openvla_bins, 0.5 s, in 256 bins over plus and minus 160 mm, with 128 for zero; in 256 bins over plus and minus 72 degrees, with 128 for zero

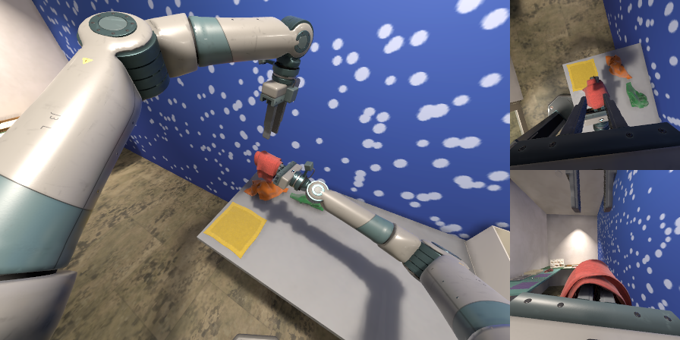R 15 -57 686, -77 -52 35, 59 -39 71, 7. L 54 -130 579, -13 68 72, 62 -51 60, 39. Base. Head 3 40. Camera 852, 0 -76 -65

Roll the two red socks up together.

129 129 129 193 172 99 10 128 128 128 128 128 128 79 128 128 128 128 128
